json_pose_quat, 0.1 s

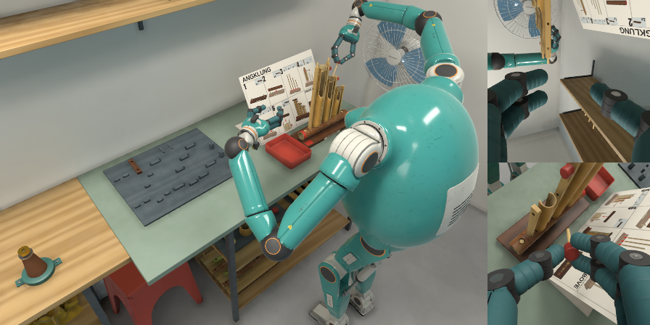R 491 -310 272, -20 65 -73, 68 63 37, 5, tips 0 -12 145, 12 10 147, -12 10 146. L 375 202 292, 38 -93 -1, 93 38 0, 40, tips 0 29 145, 12 -28 147, -12 -28 147. Base. Camera -370 911 961, 59 -46 -66, -63 -77 -2
{"right": {"position": [0.491, -0.310, 0.272], "rotation": [0.219, -0.318, -0.875, -0.293], "gripper": 0.005, "thumb": [0.000, -0.012, 0.145], "index": [0.012, 0.010, 0.147], "middle": [-0.012, 0.010, 0.146]}, "left": {"position": [0.375, 0.202, 0.292], "rotation": [0.583, 0.397, 0.590, -0.394], "gripper": 0.040, "thumb": [0.000, 0.029, 0.145], "index": [0.012, -0.028, 0.147], "middle": [-0.012, -0.028, 0.147]}, "base": [0.000, 0.000, 0.000]}

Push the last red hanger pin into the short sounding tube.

{"right": {"position": [0.479, -0.324, 0.270], "rotation": [0.258, -0.358, -0.835, -0.328], "gripper": 0.000, "thumb": [0.000, -0.009, 0.144], "index": [0.012, 0.007, 0.146], "middle": [-0.012, 0.006, 0.146]}, "left": {"position": [0.375, 0.201, 0.292], "gripper": 0.041, "thumb": [0.000, 0.030, 0.145]}}
